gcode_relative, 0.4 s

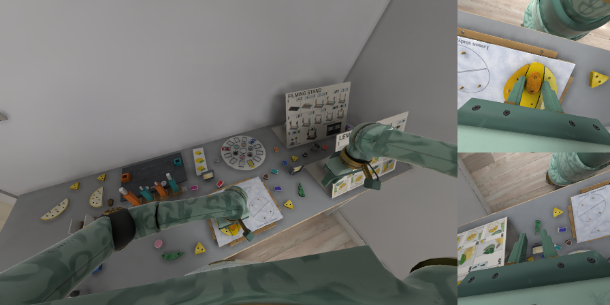R 327 -400 192, 0 -1 -100, -13 99 -1, 28. L 278 -46 37, 0 0 -100, -24 97 0, 35. Base. Head -8 50. Camera 113 -11 667, 64 -9 -77, -14 -99 0

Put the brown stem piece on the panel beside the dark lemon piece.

T2 G91 G1 X0.3 Y-0.1 Z5.7 A0.0 B0.0 C0.0 S40.6
